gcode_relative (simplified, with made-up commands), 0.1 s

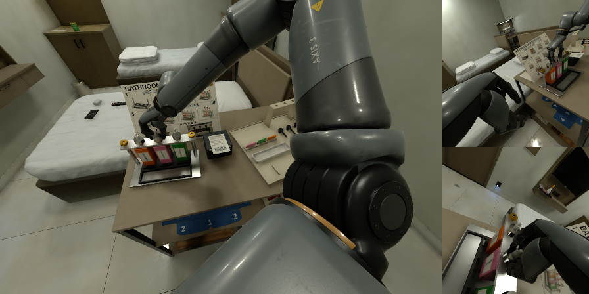R 592 -110 168, 0 0 -100, 73 68 0, 27, tips 16 25 123, 26 69 124, 6 67 124, -14 42 56. L 617 355 304, -16 -30 -94, -68 72 -12, 12, tips 17 -26 124, 25 -67 125, 6 -44 75, -13 -40 66. Base. Head -38 48. Camera 113 -49 564, 53 -41 -74, -61 -79 0

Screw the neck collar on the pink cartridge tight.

T1 G91 G1 X0.1 Y-0.5 Z0.4 A0.1 B0.1 C-2.0 S12.1
